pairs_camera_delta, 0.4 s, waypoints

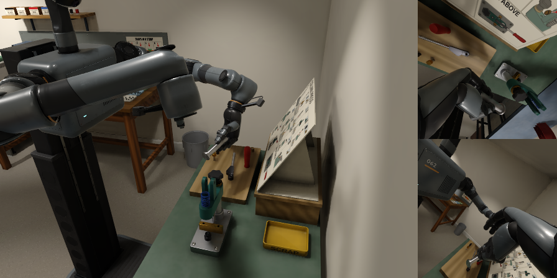R -72 -66 796, 1 51 86, -3 -86 51, 44, tips 17 16 124, 26 77 125, 6 77 125, -13 40 67. L 35 20 1023, -60 59 -54, -13 -73 -67, 9, tips 16 -29 123, 24 -56 126, 6 -54 125, -13 -42 57. Base. Camera 742, -4 -87 -48

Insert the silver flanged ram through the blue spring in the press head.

R: position x=+7 y=-13 z=+20 rotation rx=+2.1 ry=+4.3 rz=+4.8 grip=-1 thumb thumb_x=+0 thumb_y=+0 thumb_z=+0 index index_x=+0 index_y=+0 index_z=+0 middle middle_x=+0 middle_y=+0 middle_z=+0 ring ring_x=+0 ring_y=+0 ring_z=+0 | L: position x=-21 y=-10 z=-24 rotation rx=-11.5 ry=-10.0 rz=+9.8 grip=-9 thumb thumb_x=+4 thumb_y=-30 thumb_z=-12 index index_x=-2 index_y=+19 index_z=-8 middle middle_x=+0 middle_y=+14 middle_z=-8 ring ring_x=+0 ring_y=+1 ring_z=+1
